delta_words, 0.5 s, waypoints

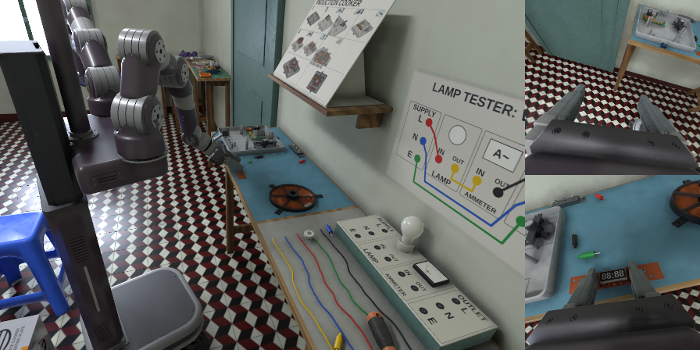R -72 582 1126, 77 61 19, 23 1 -97, 55. L -583 462 1426, 68 66 33, 42 2 -91, 94. Base. Camera 603, 2 49 87, 100 -5 0

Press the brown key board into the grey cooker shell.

R ccw 1 close 45 L right 0 tipaway 0 B500500500
